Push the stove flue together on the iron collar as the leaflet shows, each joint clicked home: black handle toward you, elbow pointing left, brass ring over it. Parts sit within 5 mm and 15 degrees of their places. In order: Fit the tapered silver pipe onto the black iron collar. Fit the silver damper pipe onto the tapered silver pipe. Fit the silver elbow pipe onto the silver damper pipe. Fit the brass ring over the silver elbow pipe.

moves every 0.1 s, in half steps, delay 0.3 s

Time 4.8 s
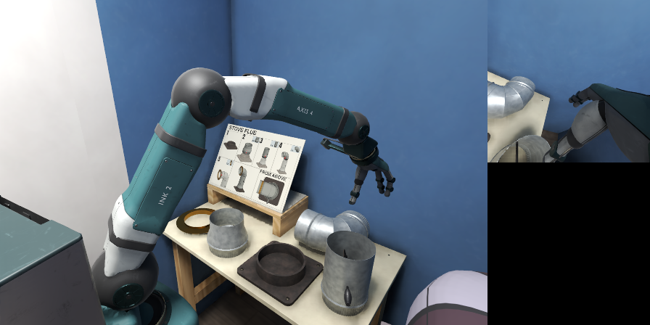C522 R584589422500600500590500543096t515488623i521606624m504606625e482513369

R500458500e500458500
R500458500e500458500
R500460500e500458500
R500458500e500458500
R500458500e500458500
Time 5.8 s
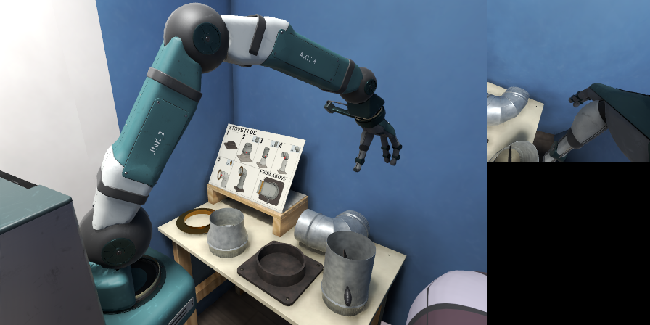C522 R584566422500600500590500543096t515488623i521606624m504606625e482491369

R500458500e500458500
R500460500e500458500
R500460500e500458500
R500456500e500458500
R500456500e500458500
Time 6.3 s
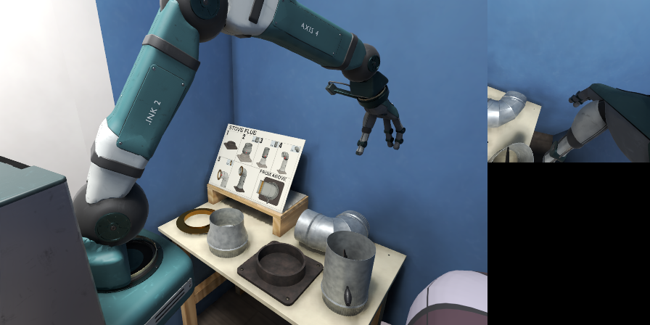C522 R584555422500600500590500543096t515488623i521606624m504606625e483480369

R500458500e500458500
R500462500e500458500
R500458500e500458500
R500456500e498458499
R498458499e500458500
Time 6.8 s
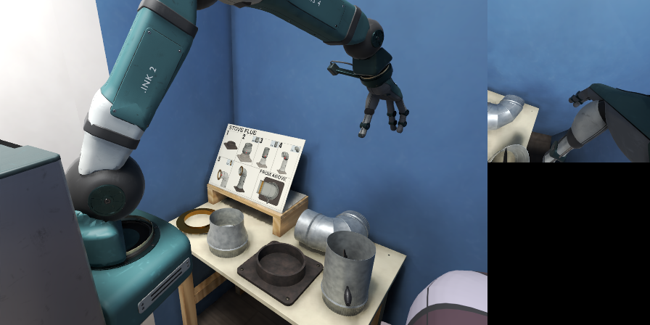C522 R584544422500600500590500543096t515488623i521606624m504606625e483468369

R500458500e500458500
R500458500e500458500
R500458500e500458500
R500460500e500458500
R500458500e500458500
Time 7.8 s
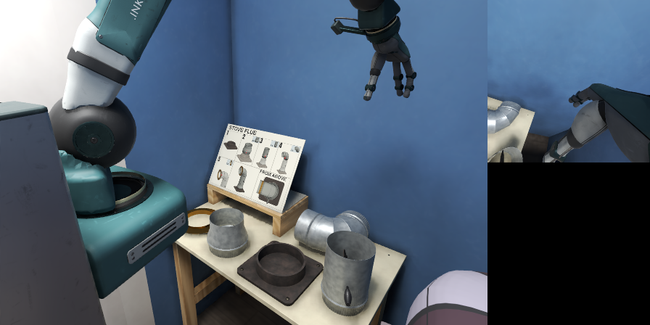C522 R584523422500600500590500543096t515488623i521606624m504606625e482448369

R500462500e500458500
R500466500e502458501
R500474500e502464501
R500480500e500476500
R500488500e500488500
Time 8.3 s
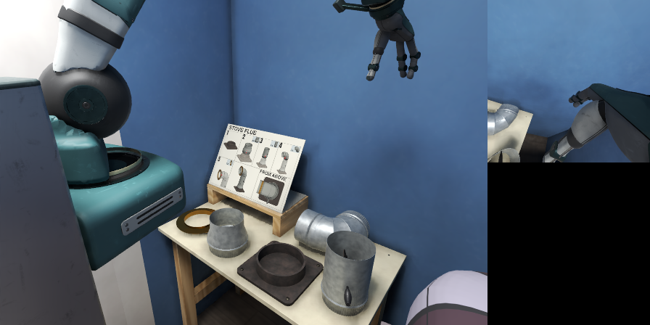C522 R584511422500600500590500543096t515488623i521606624m504606625e483435369

R500492500
hold
R500498500
hold
hold
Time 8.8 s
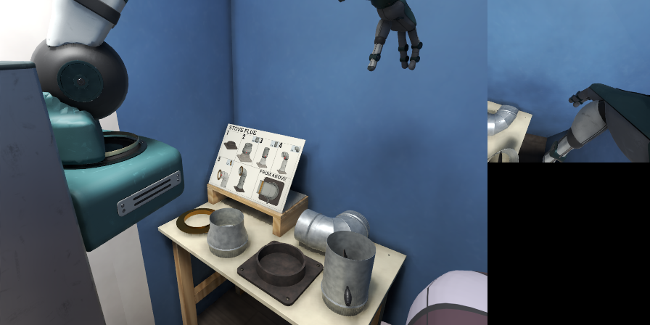C522 R584508422500600500590500543096t515488623i521606624m504606625e483432369

R491512516500496500500
R481530533500494500500
R468548551499490502500
R458558563499486502500
R449566567499484502500
R443568569499484502500
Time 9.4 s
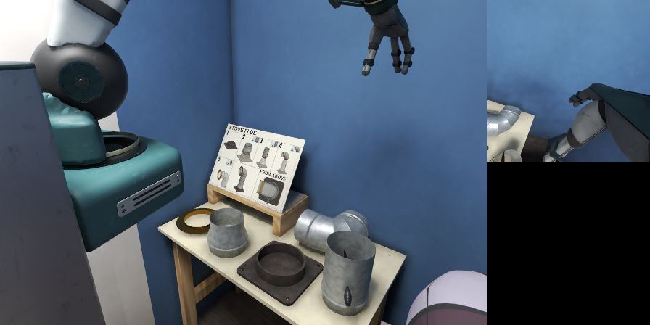C522 R581512426500600500589500546096t515488623i521606624m504606625e483432370

R440568567499484502500
R435568564499484502500
R430566561499484502500
R427566557499484502500
R424564555499484502500
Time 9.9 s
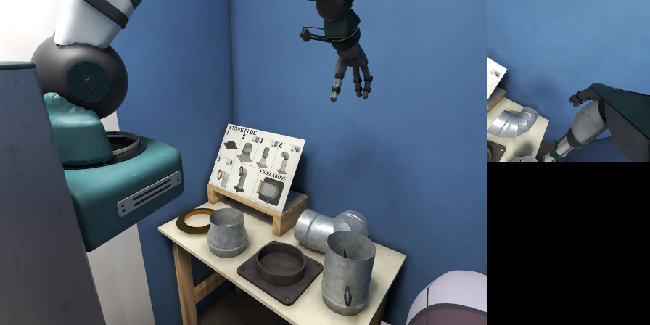C522 R565531445498600498580503560096t515488623i521606624m504606625e484435379

R421564551499484502500
R417564546499484502500
R416564541499484502500
R411564536499484502500
R409562532499482502500
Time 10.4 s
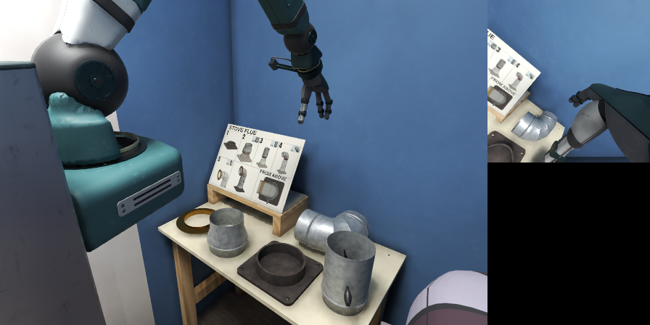C522 R546549458497600497570505571096t515488623i521606624m504606625e482439388

R408560527499482502500
R407558524499482502500
R404558518499482502500
R402558512499482502500
R401556507498482503500
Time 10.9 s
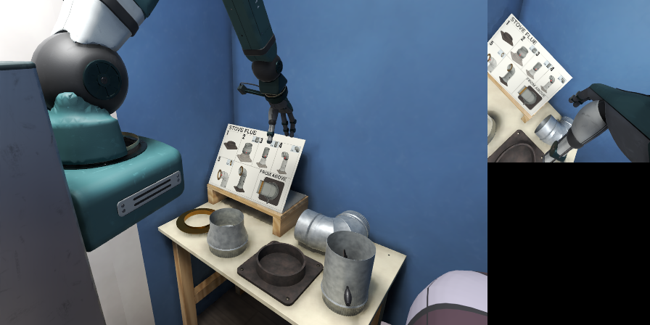C522 R522565466497600495557506582096t515488623i521606624m504606625e478443397

R400554501498482503500
R399554494499482502500
R399552490499482502500
R400548485497482501500
R403546480497480501500
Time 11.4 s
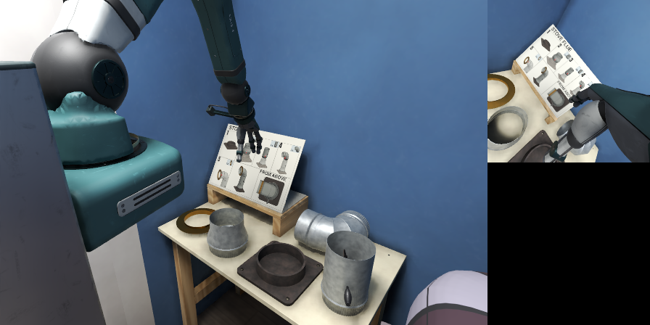C522 R497580466497600492543508590096t515488623i521606624m504606625e472447406

R410542475497482501500
R418538473497484501500
R429532475499486502500
R438526475499488502500
R449520477499490502500
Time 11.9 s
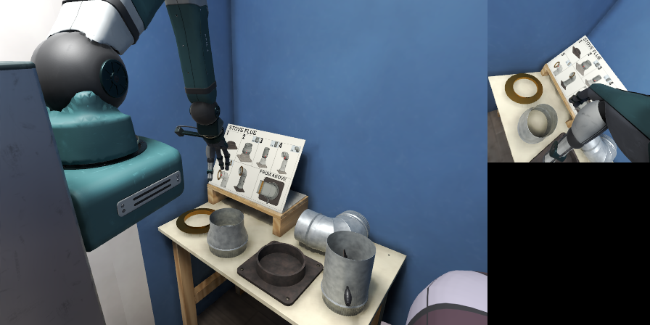C522 R473592460498599490527511596096t515488623i521606624m504606625e464452414

R458516480499492502500
R468512483499494502500
R477508489499494502500
R486504492
R495502497
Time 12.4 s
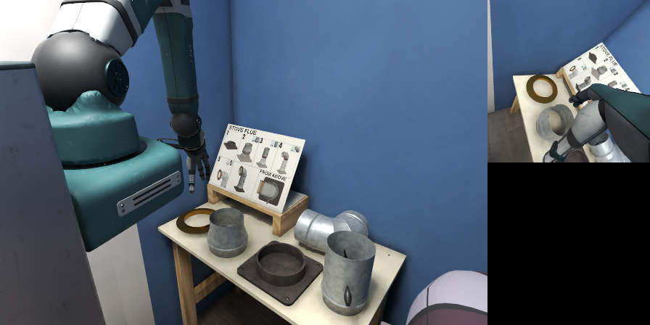C522 R461597454498599489519512598096t515488623i521606624m504606625e458455418

R500500500500500500500
hold
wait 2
B504500499
B515500498
R501502503 B530500496
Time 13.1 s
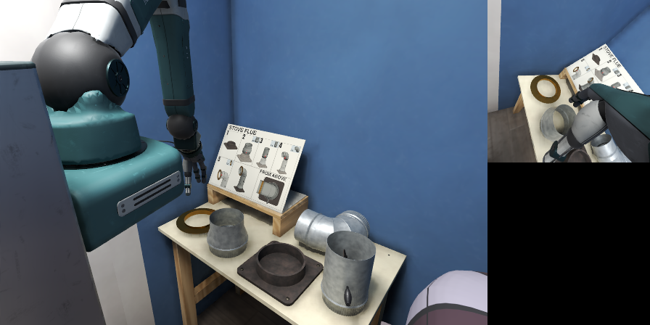C522 R460598453498599488517512598096t515488623i521606624m504606625e457455418

B544500494
B553500492
B558499491
B557499491
B551500494
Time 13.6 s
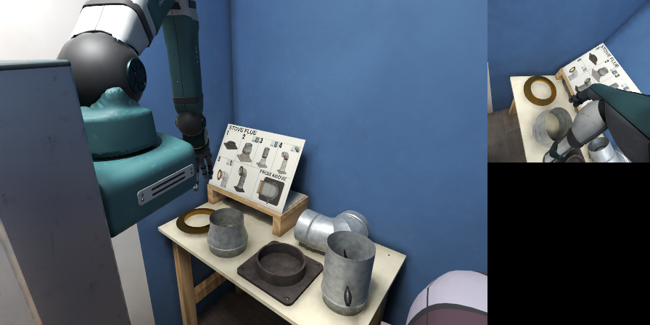C522 R468598465498599488519512598096t515488623i521606624m504606625e467455433

B540500496
B526500496
hold
hold
hold
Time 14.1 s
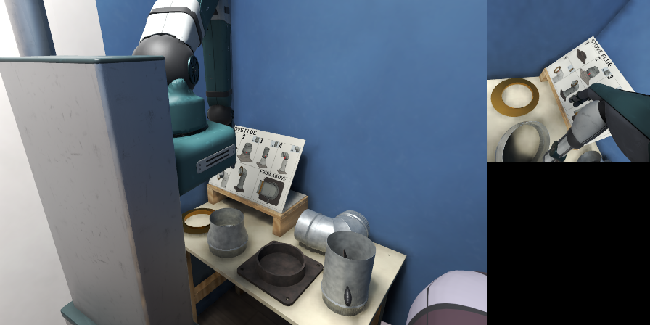C522 R484599486497599488521512597096t515488623i521606624m504606625e480455451

hold
hold
R501520503495498501500t500506501i500494501m500493500
R499538506488496500500t500511501i500488501m500488500
R498560511483494502500t500513501i500486501m500488500
